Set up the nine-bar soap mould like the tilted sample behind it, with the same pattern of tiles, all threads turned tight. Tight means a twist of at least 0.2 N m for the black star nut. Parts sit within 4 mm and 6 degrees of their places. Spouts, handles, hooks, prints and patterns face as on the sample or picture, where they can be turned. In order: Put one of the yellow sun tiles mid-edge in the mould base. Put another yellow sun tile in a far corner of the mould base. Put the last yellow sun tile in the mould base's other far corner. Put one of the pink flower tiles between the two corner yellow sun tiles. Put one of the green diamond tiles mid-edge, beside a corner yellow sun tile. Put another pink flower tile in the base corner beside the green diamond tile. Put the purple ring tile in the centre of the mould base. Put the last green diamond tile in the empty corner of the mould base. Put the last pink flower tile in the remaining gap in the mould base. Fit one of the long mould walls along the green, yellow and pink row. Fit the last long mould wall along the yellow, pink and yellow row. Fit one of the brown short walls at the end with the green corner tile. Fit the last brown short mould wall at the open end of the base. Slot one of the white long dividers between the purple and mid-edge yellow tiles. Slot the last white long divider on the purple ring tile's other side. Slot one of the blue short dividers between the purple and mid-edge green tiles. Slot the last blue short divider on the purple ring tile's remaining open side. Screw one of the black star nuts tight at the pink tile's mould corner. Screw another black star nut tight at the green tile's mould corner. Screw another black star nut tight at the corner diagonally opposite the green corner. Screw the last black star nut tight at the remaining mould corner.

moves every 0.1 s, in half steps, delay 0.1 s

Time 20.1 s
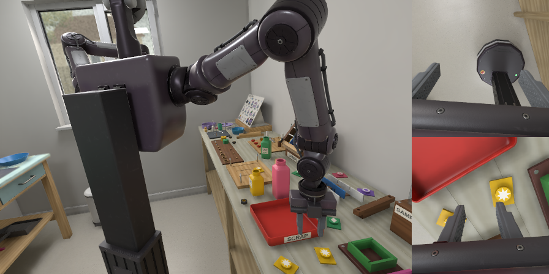C517 R560620372500600500597500476042e535484347 L420539538500600500592500461110e359458496

R423508466500478500500e504476513
R451508478500488500500e513490513
R477506488500494500500e513496511
hold
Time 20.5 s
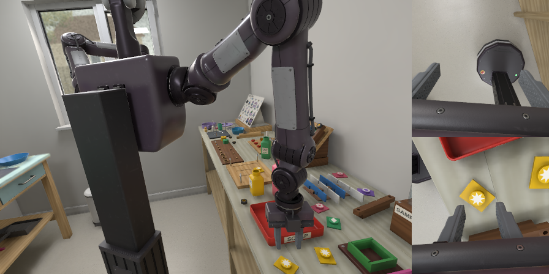C517 R544622365500600500600500493042e535478349 L420539538500600500592500461110e359458496

hold
hold
R496516498
R496534498
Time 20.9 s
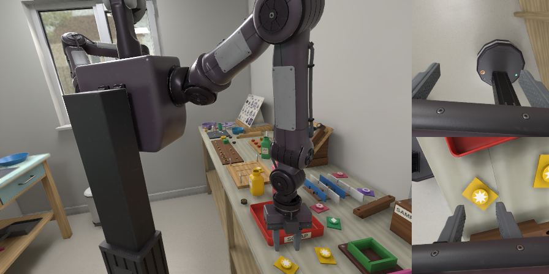C517 R543622364500600500600500494042e535478350 L420539538500600500592500461110e359458496

R499548497
R501552498e531550504
R501544498e528542507
R498530499e527528513
